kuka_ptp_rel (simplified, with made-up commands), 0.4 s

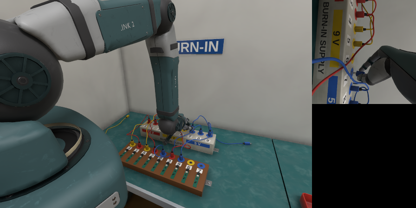R joints -13 70 107 -65 -53, 638 118 92, 70 -33 -64, 57 79 21, 0, tips 11 35 124, 17 56 126, 7 45 63. Torso joints 798. Base. Camera 62 -236 508, 64 66 -39, 70 -71 -6

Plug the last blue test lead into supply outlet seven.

PTP_REL {A1 0.10, A2 1.37, A3 -0.96, A4 -0.37, A5 -0.03}
GRIP(0.0)
SET_thumb({thumb_x 0.1, thumb_y 1.0, thumb_z 0.0})
